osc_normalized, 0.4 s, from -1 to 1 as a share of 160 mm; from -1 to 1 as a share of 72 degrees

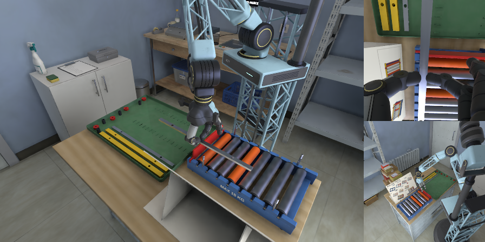R 567 392 168, 0 -1 -100, -89 -46 1, 8, tips 0 -18 159, 30 94 177, 0 13 161, -30 95 177. Base. Camera 860 931 715, -30 -74 -60, -93 38 0

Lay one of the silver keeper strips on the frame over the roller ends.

[-0.313, 0.628, 0.003, 0.003, 0.000, -0.002, 1.00, 0.000, 0.000, 0.000, 0.000, 0.000, 0.000, 0.000, 0.000, 0.000, 0.000, 0.000, 0.000, 0.000, 0.000, 0.000]
